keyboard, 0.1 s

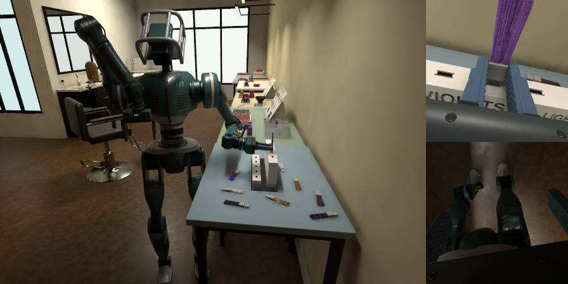R -325 360 1011, 0 100 0, -99 0 -14, 110. L 270 460 1110, 98 11 -15, -15 -1 -99, 21. Base. Camera 619, -1 36 93, 100 2 0

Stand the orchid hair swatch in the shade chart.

L> f3 x11
